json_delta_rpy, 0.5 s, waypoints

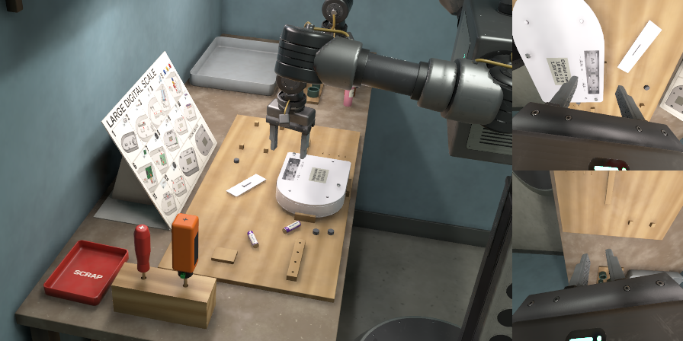R 444 -291 200, 4 -13 -99, 94 33 0, 30. L 494 20 118, -1 -7 -100, 97 -25 1, 70. Base. Camera 311 1420 936, 16 -83 -53, -98 -21 5

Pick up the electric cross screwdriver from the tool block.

{"right": {"position": {"x": -0.4, "y": -0.1, "z": 0.2}}, "left": {"position": {"x": 17.7, "y": 143.6, "z": 53.8}, "rotation": {"roll": -7.3, "pitch": 2.4, "yaw": 30.9}}, "base": {"forward": -0.1, "left": 0.0, "turn_left": 0.0}}
